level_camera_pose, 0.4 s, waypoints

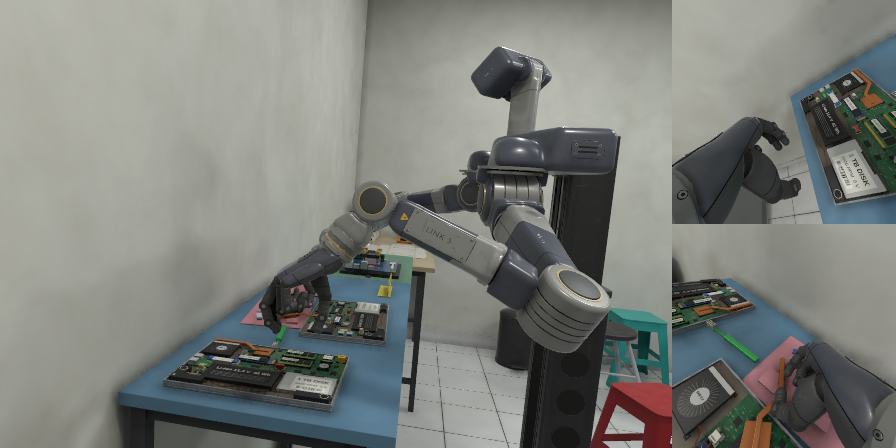R -85 375 1190, 7 92 -38, -97 -3 -24, 8, tips 19 30 107, 18 64 108, 7 42 72, -10 41 62, -21 39 58. L -47 251 726, 0 100 0, 100 0 2, 52, tips 15 -13 124, 24 -80 125, 7 -80 125, -10 -40 66, -22 -39 60. Base. Camera 404, 1 11 99, 100 -7 0
R479594547507592462403497476008t500500500i500500500m500500500r500500500l500500500 L488563431500600500600500502052t500500500i500500500m500500500r500500500l500500500 B500500500

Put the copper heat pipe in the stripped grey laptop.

R481593546506597476424488436008m500501502r500500502l500499502 Lt500501500l500499500 B499500500
